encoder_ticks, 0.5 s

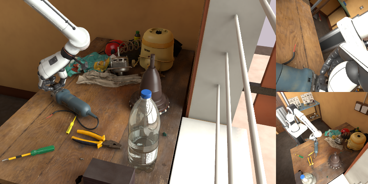R joints -5 42 96 -26 99 127, 483 56 826, -10 27 -96, -94 -34 1, 0, tips 24 56 155, 26 78 157, 9 61 105, -14 57 94, -30 56 84. Torso joints 534. Base. Camera 711 -999 1511, 14 81 -56, 99 -15 3
1991,2526,3141,1751,3171,3497,0,24,56,155,26,78,157,9,61,105,-14,57,94,-30,56,84,534,0,0,2048

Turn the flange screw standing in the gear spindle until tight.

2098,2478,3231,2027,3048,3765,0,25,61,152,27,73,154,9,61,99,-14,57,89,-29,56,80,534,0,0,2048
